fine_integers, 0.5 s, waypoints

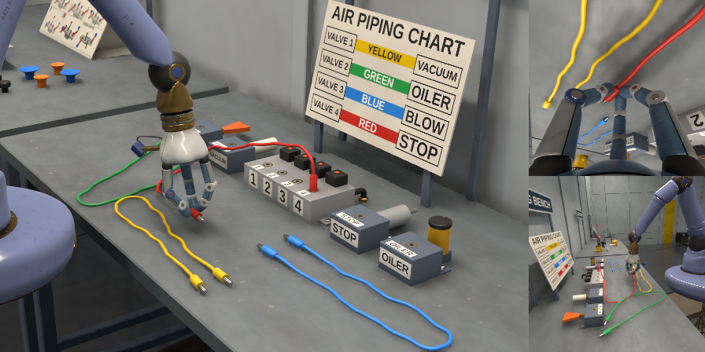R 440 74 44, 12 -17 -98, 86 51 2, 8, tips 0 -14 147, 8 8 145, -4 9 144. Base. Camera 317 -1325 714, 16 90 -40, 98 -17 1
44043,7431,4401,14672,25538,-1249,775,0,-1425,14703,801,846,14490,-384,893,14400,0,0,0

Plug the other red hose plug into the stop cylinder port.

44100,7360,1550,14940,25890,-799,1093,0,786,13449,-1155,-660,12933,1275,-754,12900,18,2,1
